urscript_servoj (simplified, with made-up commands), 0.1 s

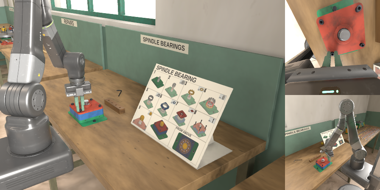R joints -45 29 122 0 29 -34, 316 164 74, 0 0 -100, 98 -20 0, 11. Torso joints 536. Base. Camera -71 -929 576, 52 77 -37, 83 -56 -2
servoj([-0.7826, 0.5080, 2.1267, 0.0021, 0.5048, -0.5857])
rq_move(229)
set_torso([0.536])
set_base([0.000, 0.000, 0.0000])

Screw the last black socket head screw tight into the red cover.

servoj([-0.7815, 0.5096, 2.1256, -0.0002, 0.5049, -0.0699])
rq_move(255)
set_base([0.000, 0.000, 0.0001])
